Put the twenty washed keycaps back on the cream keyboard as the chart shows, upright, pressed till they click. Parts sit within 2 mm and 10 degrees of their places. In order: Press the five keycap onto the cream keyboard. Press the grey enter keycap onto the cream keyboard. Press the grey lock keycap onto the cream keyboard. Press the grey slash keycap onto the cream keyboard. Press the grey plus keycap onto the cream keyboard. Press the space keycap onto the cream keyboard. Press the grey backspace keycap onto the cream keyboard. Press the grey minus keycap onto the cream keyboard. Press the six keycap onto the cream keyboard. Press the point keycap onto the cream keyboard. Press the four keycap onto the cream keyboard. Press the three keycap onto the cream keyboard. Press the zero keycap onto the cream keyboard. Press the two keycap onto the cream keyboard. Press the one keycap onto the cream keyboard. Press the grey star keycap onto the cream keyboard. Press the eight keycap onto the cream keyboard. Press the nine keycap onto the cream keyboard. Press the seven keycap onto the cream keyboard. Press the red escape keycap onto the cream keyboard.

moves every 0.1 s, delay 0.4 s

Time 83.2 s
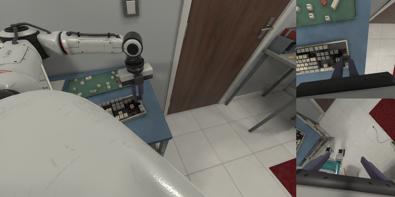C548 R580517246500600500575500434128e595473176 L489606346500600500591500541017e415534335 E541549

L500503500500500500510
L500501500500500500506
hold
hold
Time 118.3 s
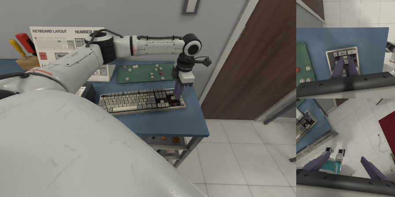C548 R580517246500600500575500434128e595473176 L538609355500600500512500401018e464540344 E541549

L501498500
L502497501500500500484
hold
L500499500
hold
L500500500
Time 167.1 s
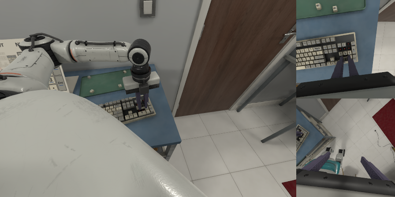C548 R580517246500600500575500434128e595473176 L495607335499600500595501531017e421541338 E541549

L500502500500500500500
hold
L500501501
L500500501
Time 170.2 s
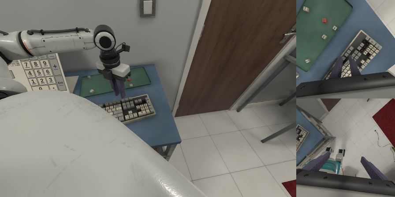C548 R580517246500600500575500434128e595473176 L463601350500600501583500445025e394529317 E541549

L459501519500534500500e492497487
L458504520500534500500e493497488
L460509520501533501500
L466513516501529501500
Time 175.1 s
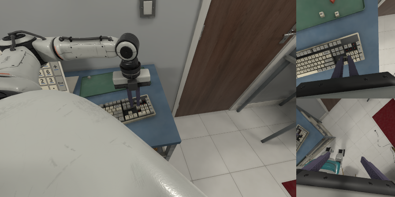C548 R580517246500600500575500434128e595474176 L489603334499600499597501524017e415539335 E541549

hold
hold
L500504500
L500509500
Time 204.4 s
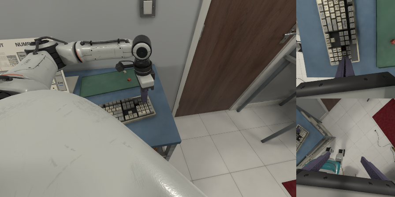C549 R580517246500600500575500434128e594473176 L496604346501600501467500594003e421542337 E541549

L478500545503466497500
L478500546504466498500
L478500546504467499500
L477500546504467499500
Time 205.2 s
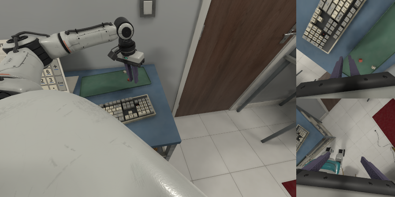C548 R580517246500600500575500434128e595473176 L479601381503599510406500533022e414540334 E541549

L479506544505467502500
L482511538504471502500
L486514531504476502500
L491514520503483502500
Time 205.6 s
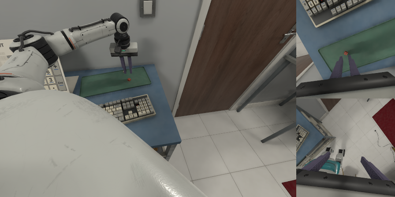C548 R580517246500600501575500434128e594473176 L469601401497599516402500481022e420540337 E541549

L496513510502489501500
L499508504502494501500
hold
hold
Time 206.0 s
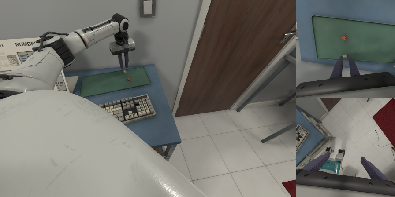C549 R580517246500600500575500434128e595473176 L461606416487598517418499442022e431543341 E541549

hold
L501509500
L502517500500500499500
L501516500
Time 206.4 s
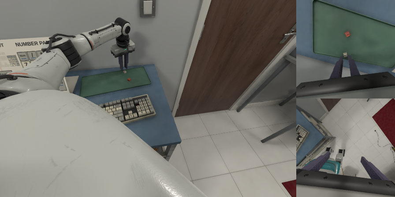C548 R580517246500600500575500434128e595473176 L461609418485597518423500436022e432543342 E541549

L500510500
L500506500
L501503500500501500487
hold
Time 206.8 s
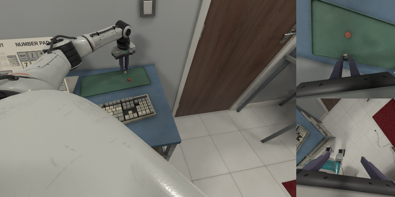C548 R580517246500600500575500434128e595473176 L461613418485597518423500436022e432545341 E541549

L500500500500500500500
hold
L500498500
L500489500
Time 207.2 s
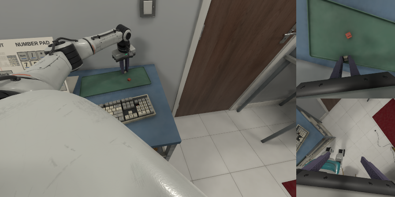C548 R580517246500600500575500434128e595473176 L461616418486597518423500437022e432546341 E541549

L500479499500499500500
L499475491500494500500
L498476482500489500500
L498479467500484500500
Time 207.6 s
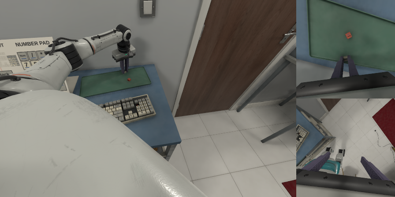C548 R580517246500600500575500434128e595473176 L461615418486597518423500437017e432545341 E541549

L499484453499479500500
L501491444499477500500e473493489
L505496440498476500500
L510499438498475500500
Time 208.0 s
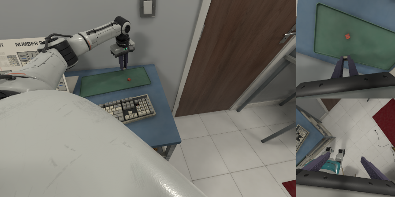C548 R580517246500600500575500434128e595473176 L461604412484597517431501428017e425542339 E541549

L515501439498475500500
L521501441498475500500
L525501443498475500500
L530501446498475500500
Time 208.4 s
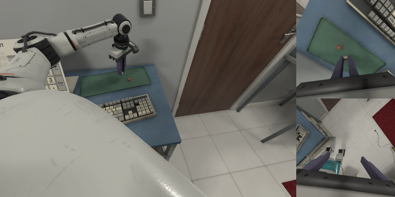C548 R580517246500600500575500434128e595473176 L462600388479597511459502409017e416540335 E541549

L534501449499476500500e520508509
L533503456499478500500e521507509
L529506465499482499500e520502508
L522508476498487499500e517502506
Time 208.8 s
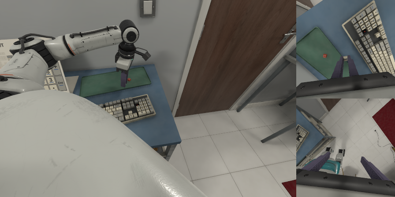C548 R580517246500600500575500434128e595473176 L472601362477597502496501400017e418543336 E541549

L515508486499491499500e511505503
L507506493e505503501
hold
hold
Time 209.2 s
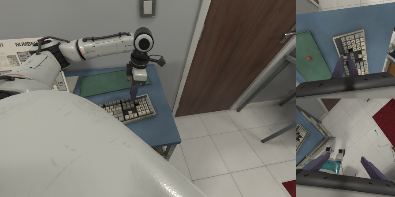C548 R580517246500600500575500434128e594473176 L485602345478597495525501403017e427544340 E541549

hold
L500504500499499500500
L500508500
L500509499
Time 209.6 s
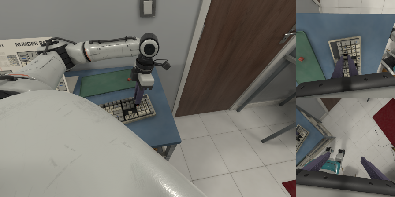C548 R580517246500600500575500434128e595473176 L488604343479597493531500405017e428545340 E541549

L500508500
L500505500
L500503500500500500510
L500502500500500500505
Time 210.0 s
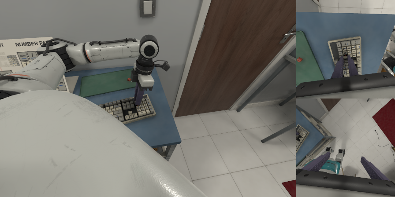C548 R580517246500600500575500434128e595473176 L488607342479597492532499405017e428546340 E541549

hold
hold
hold
hold
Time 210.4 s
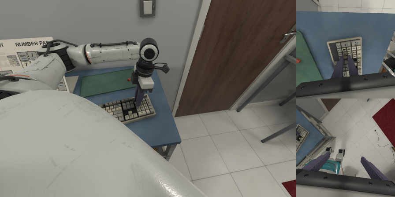C548 R580517246500600500575500434128e595473176 L488608342479597492532499405017e428547340 E541549

L499499500
L495498499
L492497498
L494498498
hold
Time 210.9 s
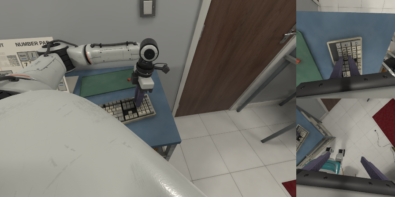C548 R580517246500600500575500434128e595473176 L488608342479597492532499405022e428546340 E541549

hold
L500500501500500501484
hold
hold
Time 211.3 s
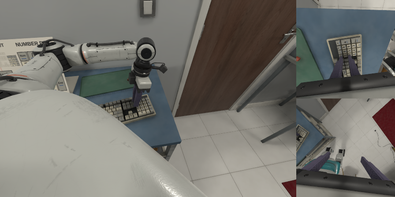C548 R580517246500600500575500434128e595473176 L485608342479597492532499405022e425546339 E541549

hold
hold
hold
L500501500
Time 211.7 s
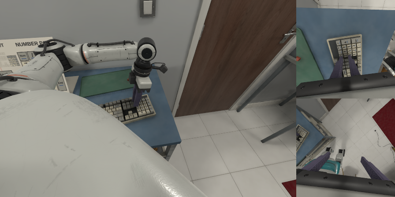C548 R580517246500600500575500434128e595473176 L485608342478597492532500405012e426546339 E541549

L500505500
L500509500
L500507499
L499507499500500500500
hold
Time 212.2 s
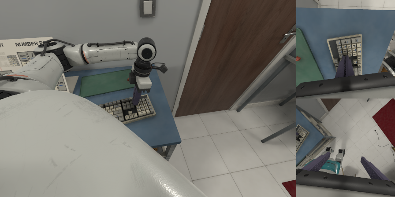C548 R580517246500600500575500434128e595473176 L485608342478597492532500405002e426546339 E541549

hold
L499493500
L499482502499499500523
L497479514500495498500
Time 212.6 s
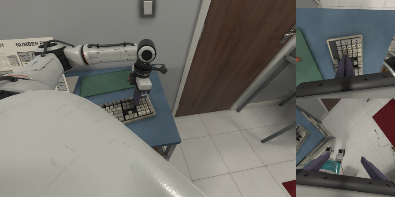C548 R580517246500600501575500434128e595473176 L486609342478597493532500405002e426546339 E541549

L493485526501490497500
L490492539502486496500
L487497550503483495500
L485499556504481495500
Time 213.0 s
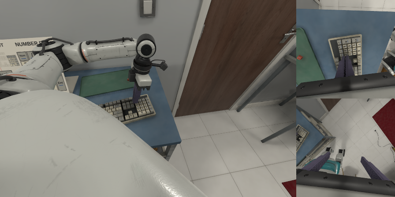C548 R580517246500600500575500434128e594473176 L485603345480598492535500406002e425544339 E541549

L484500559504480495500
L485502560505479495500
L485505559506480495500
L487511550506482496500
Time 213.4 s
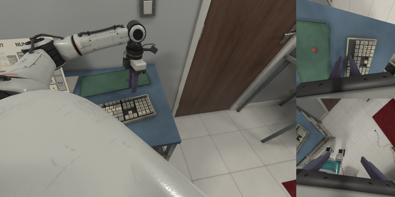C548 R580517246500600500575500434128e595473176 L479601365488599492557500418025e420542337 E541549

L490516540505485497500e507501503
L494518526504489498500
L497515514504493499500
L499510505
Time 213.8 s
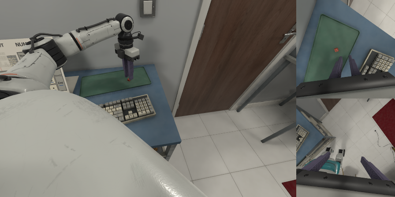C548 R580517246500600501575500434128e595473176 L472603389498600495579499438025e422542338 E541549

L500503502501499500500
hold
hold
hold
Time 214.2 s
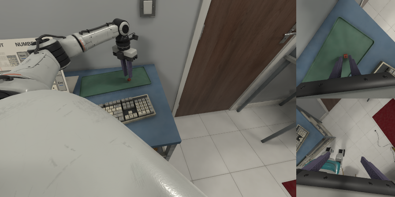C548 R580517246500600500575500434128e595473176 L471609397500600499585500448025e424543339 E541549

hold
L501509499501501500500
L501518499
L500517499
L501510500
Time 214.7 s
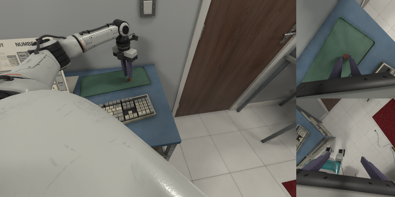C548 R580517246500600500575500434128e595473176 L471609397500600500586500448025e424543339 E541549

L501505500
L500503500500500500484
hold
hold
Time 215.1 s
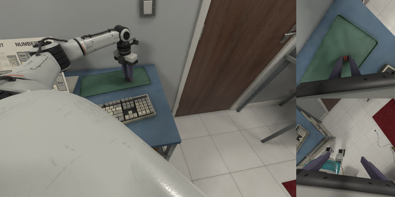C549 R580517246500600500575500434128e595473176 L471616397500600500585500448025e424545338 E541549

hold
hold
hold
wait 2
L500498500
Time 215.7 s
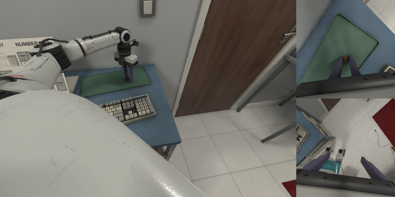C548 R580517246500600500575500434128e595473176 L471616397500600500585500448025e424546338 E541549

L500489500
L500479500500501500500
L498471498500506500500
L494467493500513500500
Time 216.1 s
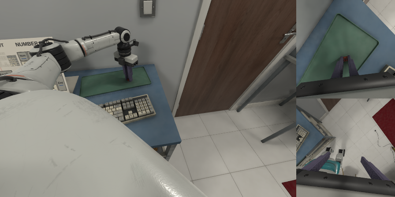C548 R580517246500600500575500434128e595473176 L471616397500600500585500448018e424545338 E541549

L486463483500518500500
L478462472499521500500
L469470462499524500500
L463481454499526500500
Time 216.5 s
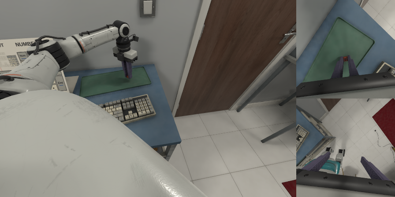C548 R580517246500600500575500434128e594473176 L470606396500600501581500442017e421542338 E541549

L460494450499526500500
L461504450498525500500
L467513457498523500500e467477459
L474519466499519500500e477484466
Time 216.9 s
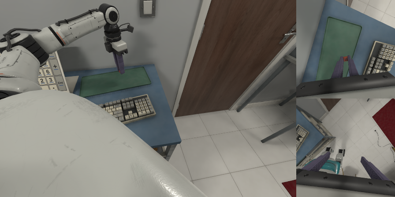C548 R580517246500600500575500434128e594473176 L459592382500600502557501418017e403534327 E541549

L484520479499514500500
L492517489499509500500
L496511496499505500500
hold
